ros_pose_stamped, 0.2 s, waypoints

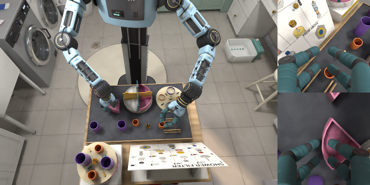R 499 -58 73, 0 0 -100, -80 60 0, 14, tips 19 -15 131, 19 15 131, -19 15 131, -19 -15 131. L 584 280 167, 54 -46 -71, -64 -77 0, 14, tips 18 15 131, 19 -15 131, -19 -15 131, -19 15 131. Base. Camera 886 197 1034, -47 -8 -88, -15 99 -1
right_pose: {position: {x: 0.4994, y: -0.0579, z: 0.0735}, orientation: {x: 0.449, y: -0.893, z: 0.001, w: 0.003}}
right_gripper: {position: 0.0140}
right_thumb: {thumb_x: 0.0185, thumb_y: -0.0148, thumb_z: 0.1311}
right_index: {index_x: 0.0186, index_y: 0.0154, index_z: 0.1312}
right_middle: {middle_x: -0.0186, middle_y: 0.0146, middle_z: 0.1311}
right_ring: {ring_x: -0.0186, ring_y: -0.0147, ring_z: 0.1309}
left_pose: {position: {x: 0.5841, y: 0.2800, z: 0.1670}, orientation: {x: 0.869, y: -0.316, z: 0.358, w: 0.132}}
left_gripper: {position: 0.0135}
left_thumb: {thumb_x: 0.0184, thumb_y: 0.0147, thumb_z: 0.1309}
left_index: {index_x: 0.0186, index_y: -0.0150, index_z: 0.1313}
left_middle: {middle_x: -0.0186, middle_y: -0.0149, middle_z: 0.1309}
left_ring: {ring_x: -0.0186, ring_y: 0.0146, ring_z: 0.1306}
base: {forward: 0.0000, left: 0.0000, turn_left: 0.000}

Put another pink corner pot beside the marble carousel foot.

right_pose: {position: {x: 0.4989, y: -0.0578, z: 0.0523}, orientation: {x: 0.448, y: -0.894, z: 0.001, w: 0.002}}
right_thumb: {thumb_x: 0.0185, thumb_y: -0.0154, thumb_z: 0.1311}
right_index: {index_x: 0.0186, index_y: 0.0152, index_z: 0.1311}
right_middle: {middle_x: -0.0186, middle_y: 0.0144, middle_z: 0.1310}
right_ring: {ring_x: -0.0186, ring_y: -0.0155, ring_z: 0.1309}
left_pose: {position: {x: 0.5846, y: 0.2808, z: 0.1672}, orientation: {x: 0.869, y: -0.316, z: 0.359, w: 0.131}}
left_thumb: {thumb_x: 0.0183, thumb_y: 0.0151, thumb_z: 0.1309}
left_index: {index_x: 0.0186, index_y: -0.0151, index_z: 0.1312}
left_middle: {middle_x: -0.0186, middle_y: -0.0152, middle_z: 0.1310}
left_ring: {ring_x: -0.0186, ring_y: 0.0144, ring_z: 0.1306}
base: {forward: -0.0005, left: 0.0004, turn_left: 0.001}
